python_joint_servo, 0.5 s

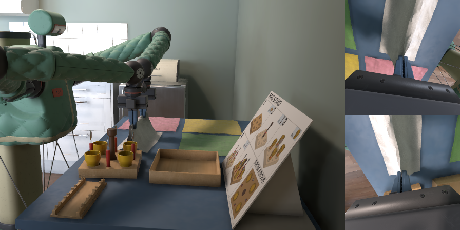R joints 118 60 -114 124 -79 83 -36, 625 -281 94, 0 0 -100, 99 13 0, 2. L joints 115 21 -108 116 108 -73 6, 602 -83 94, 0 0 -100, -99 -13 0, 2. Torso joints 462. Base. Camera 1048 -1465 419, -21 95 -22, 97 22 2
right.servo_j([2.066, 1.046, -1.990, 2.172, -1.373, 1.450, -0.635])
right.gripper.move(0.002)
left.servo_j([2.015, 0.358, -1.883, 2.016, 1.888, -1.269, 0.101])
left.gripper.move(0.002)
torso.move(0.462)
base.move(0.000, 0.000, 0.000)

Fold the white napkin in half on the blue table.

right.servo_j([2.140, 1.075, -1.963, 2.204, -1.301, 1.511, -0.629])
right.gripper.move(0.000)
left.servo_j([2.067, 0.368, -1.830, 2.044, 1.955, -1.311, 0.121])
left.gripper.move(0.001)
torso.move(0.461)
